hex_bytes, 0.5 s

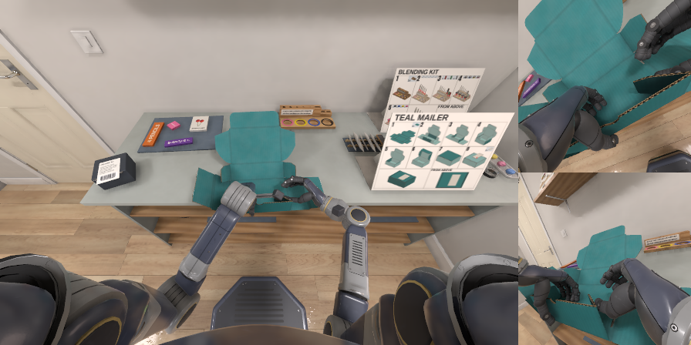R 98 546 337, -89 43 12, -6 -37 93, 30, tips 15 25 124, 21 70 125, 4 70 125, -13 71 121, -27 73 109. L -28 588 308, 6 99 -8, 5 -8 -100, 61, tips 15 -8 124, 21 -86 125, 4 -83 124, -12 -77 122, -27 -79 109. Base. Head 0 52. Camera 608, 0 79 61, 100 0 0

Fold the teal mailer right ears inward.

7FF7EC7FB800800800AB280E7F180C800800800800800800800800800800800800800800800800800800655800800800800800800800800800800800800800800800800800800800800
